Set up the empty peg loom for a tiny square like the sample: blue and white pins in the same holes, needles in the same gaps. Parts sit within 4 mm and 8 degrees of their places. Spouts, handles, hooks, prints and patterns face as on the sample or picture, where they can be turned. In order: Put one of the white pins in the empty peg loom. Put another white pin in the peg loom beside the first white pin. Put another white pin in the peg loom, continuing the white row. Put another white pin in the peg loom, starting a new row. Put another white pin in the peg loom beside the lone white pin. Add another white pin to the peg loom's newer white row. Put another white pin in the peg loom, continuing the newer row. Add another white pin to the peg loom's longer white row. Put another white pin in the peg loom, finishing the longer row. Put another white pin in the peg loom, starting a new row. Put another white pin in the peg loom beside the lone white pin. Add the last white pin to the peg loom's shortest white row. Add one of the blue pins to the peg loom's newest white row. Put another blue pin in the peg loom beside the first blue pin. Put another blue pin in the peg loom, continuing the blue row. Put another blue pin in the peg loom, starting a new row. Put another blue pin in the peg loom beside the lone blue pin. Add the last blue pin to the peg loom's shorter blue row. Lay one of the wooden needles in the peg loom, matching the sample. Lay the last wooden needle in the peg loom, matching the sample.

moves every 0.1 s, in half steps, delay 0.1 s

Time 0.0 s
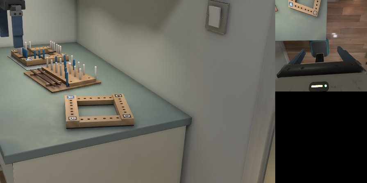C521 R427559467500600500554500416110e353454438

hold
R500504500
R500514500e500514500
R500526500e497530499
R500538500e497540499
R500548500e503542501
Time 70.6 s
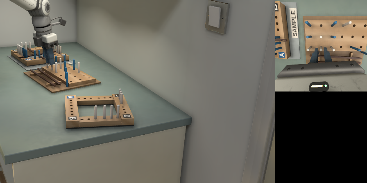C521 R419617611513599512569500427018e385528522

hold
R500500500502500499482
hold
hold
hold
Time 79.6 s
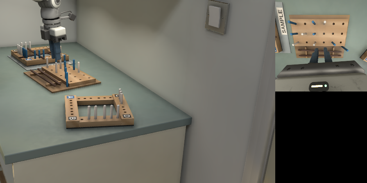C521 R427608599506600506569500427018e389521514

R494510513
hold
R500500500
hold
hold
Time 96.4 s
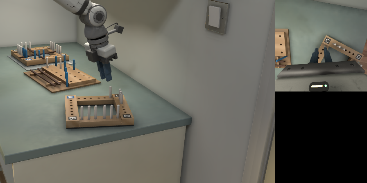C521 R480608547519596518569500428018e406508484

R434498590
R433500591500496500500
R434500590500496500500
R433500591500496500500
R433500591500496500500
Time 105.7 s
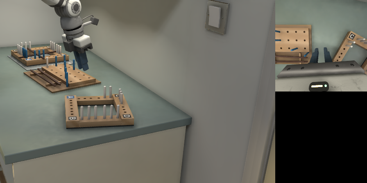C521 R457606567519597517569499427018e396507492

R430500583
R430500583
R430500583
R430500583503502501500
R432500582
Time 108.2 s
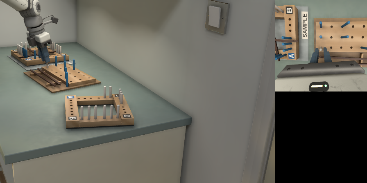C521 R412617619519596518568500427008e380529524

hold
hold
hold
R500486500
R500466500
R502442496
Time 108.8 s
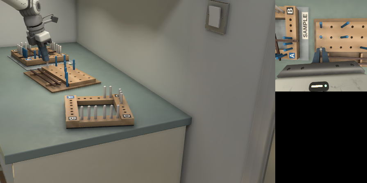C521 R412614619519596518568500427006e380528523

R507420488
R522420471
R542442447
R556468428
R563486417
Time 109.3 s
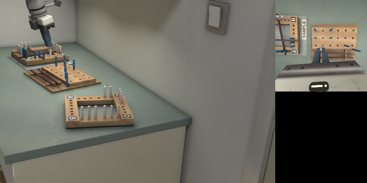C521 R421598609519596518568500427006e382517513

R565496413
R566500414
R566500414
R568500413
R567500412
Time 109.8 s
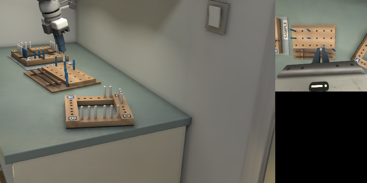C521 R439597585519596518568500427006e388507498

R566500414
R566498414
R566498414
R565500413
R565500413
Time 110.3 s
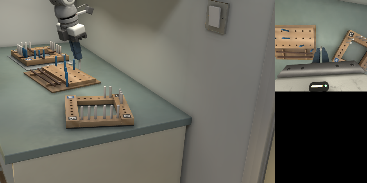C521 R456597564519596519568501427006e392503488

R565502413497500499500
R566502417
R554518429
R540542448500500500500
R522560471
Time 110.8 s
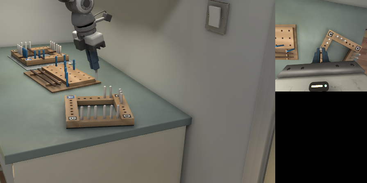C521 R473602542519597518568500427006e399502478

R510562489
R502548499
R500526500
hold
R498502501
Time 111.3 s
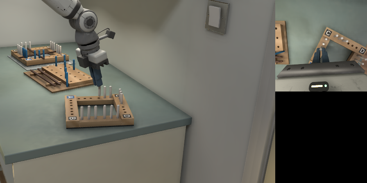C521 R474612540519597518568500427006e403505481

R498500501
hold
hold
hold
R501504497
R500510496
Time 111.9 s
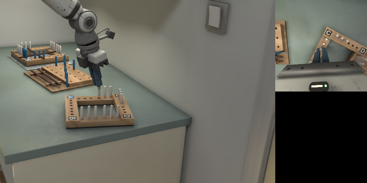C521 R474612540519597518568500427006e403505481

R499516498
R500516500
R500510500
hold
R500502500
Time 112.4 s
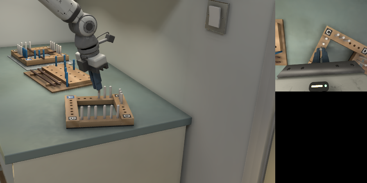C521 R474615540519597518568500427006e404506481

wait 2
R500508500
R500514500
R500518500
R500520500
R501518502
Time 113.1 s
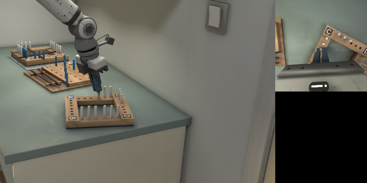C521 R474618540519596518568500427006e405506482

hold
R501510502
R501506502498500501512
R500504500
hold
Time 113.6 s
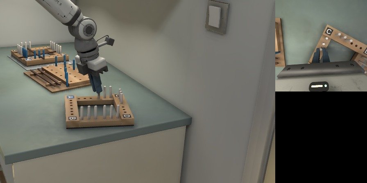C521 R474619540519597517568500427018e405507482

hold
R500492500
R501470502
R498446504
R479444519
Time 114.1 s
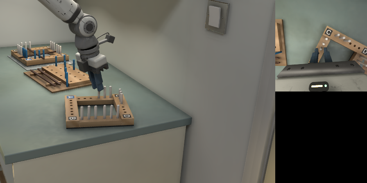C521 R474612540519597518568500427018e403505481

R458458542498500504500
R439478563496500505500
R427494576496500505500
R421500580496500505500
R421500580496500505500
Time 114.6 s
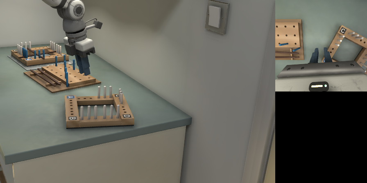C521 R457607557516598514568500427018e396504487

R423504576
R433508570498500504500
R451512549
R471516528499498503500
R489510512
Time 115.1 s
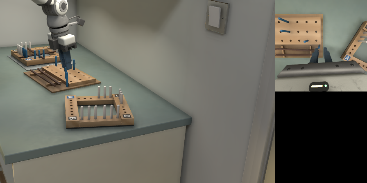C521 R442609572513598512568499427018e391507495

R498504504
hold
hold
hold
R500520500
R500540500
